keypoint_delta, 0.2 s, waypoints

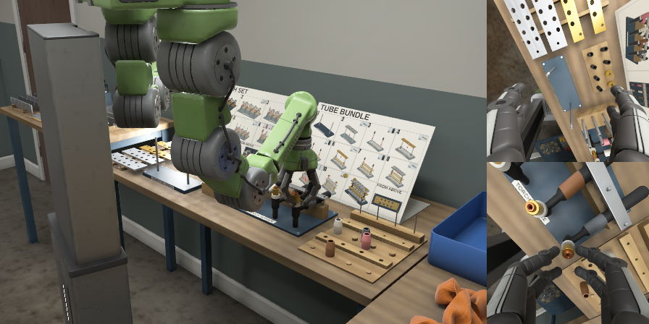R 147 573 1226, 0 100 0, 98 0 19, 23, tips 18 -19 147, 18 20 147, -18 18 146, -18 -18 146. L -257 460 1661, 0 100 0, 92 0 40, 126, tips 18 74 147, 18 -74 147, -18 -74 147, -18 74 147. Base. Camera 1529, 0 35 93, 100 0 0

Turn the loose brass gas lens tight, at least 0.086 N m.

R513500509521500465478501535t500499499i500500500m500501501r500499500 L500500501502500496500500500 B500500500
